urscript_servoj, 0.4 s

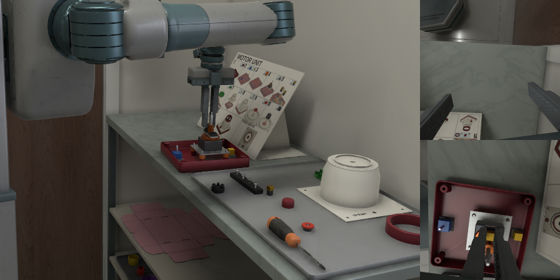R joints 93 6 -103 90 -87 77 8, 580 73 109, 0 0 -100, 96 -27 0, 13. L joints 107 62 -98 95 99 -96 33, 596 447 266, 0 0 -100, 0 100 0, 128. Torso joints 768. Base. Camera -430 -1273 554, 58 76 -28, 81 -59 5
servoj([1.6284, 0.1071, -1.7934, 1.5636, -1.5186, 1.3470, 0.1444]) # right
rq_move(230) # right
servoj([1.8734, 1.0753, -1.7172, 1.6599, 1.7231, -1.6763, 0.5829]) # left
rq_move(0) # left
set_torso([0.768])
set_base([0.000, 0.000, 0.0000])

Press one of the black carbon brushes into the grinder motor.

servoj([1.6289, 0.1065, -1.7928, 1.5632, -1.5168, 1.3496, 0.1352]) # right
rq_move(200) # right
servoj([1.8727, 1.0759, -1.7175, 1.6605, 1.7228, -1.6754, 0.5831]) # left
set_base([0.000, 0.000, 0.0001])
